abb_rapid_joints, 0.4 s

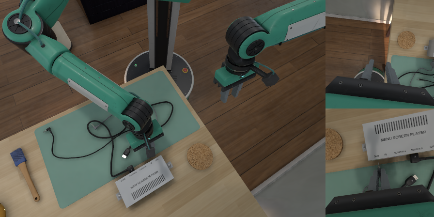R joints 78 15 -95 77 -110 62 -149, 695 22 34, 27 20 -94, 59 -81 0, 7. L joints 112 50 -115 122 -98 82 -78, 529 260 192, 21 18 -96, 53 -85 -4, 32. Torso joints 677. Camera 808 50 706, -38 0 -93, -9 100 4
T_ROB_R: MoveAbsJ [78.0,15.2,-94.9,77.2,-110.0,62.3,-149.2], vmax, fine, tool0;
T_ROB_R: g_MoveTo 7.4;
T_ROB_L: MoveAbsJ [111.9,50.4,-114.7,121.6,-97.6,81.7,-77.9], vmax, fine, tool0;
T_ROB_L: g_MoveTo 31.8;
Set_torso [677.5];

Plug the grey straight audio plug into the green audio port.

T_ROB_R: MoveAbsJ [78.0,14.6,-94.8,76.1,-109.8,62.2,-149.7], vmax, fine, tool0;
T_ROB_R: g_MoveTo 0.0;
